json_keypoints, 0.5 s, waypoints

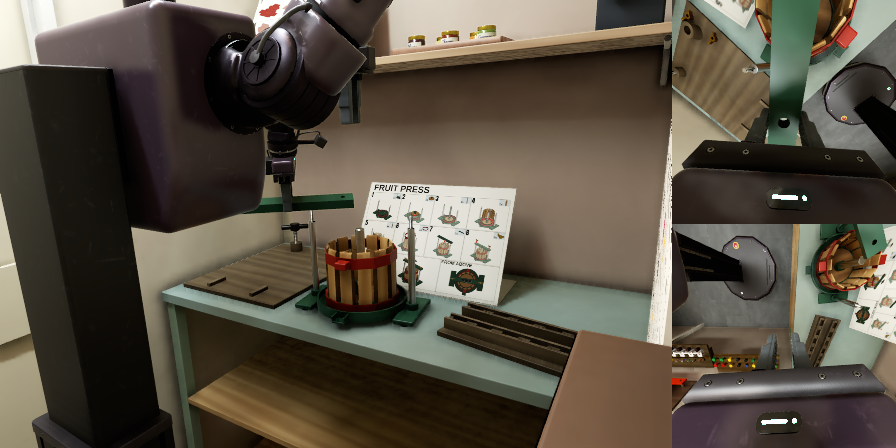R 332 -144 481, 0 0 -100, 99 12 0, 20. L 456 124 287, 18 13 -97, -78 -58 -22, 40. Base. Camera -386 -610 495, 79 56 -23, 57 -82 -5
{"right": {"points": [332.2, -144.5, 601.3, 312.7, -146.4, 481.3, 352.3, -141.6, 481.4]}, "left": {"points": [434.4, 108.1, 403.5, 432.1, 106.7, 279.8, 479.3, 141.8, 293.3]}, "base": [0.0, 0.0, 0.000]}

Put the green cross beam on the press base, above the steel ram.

{"right": {"points": [333.8, -142.0, 601.1, 314.2, -144.0, 481.1, 353.8, -139.3, 481.1]}, "left": {"points": [435.7, 110.1, 404.7, 437.3, 111.5, 282.2, 476.6, 140.8, 293.3]}, "base": [35.0, 51.9, -0.211]}
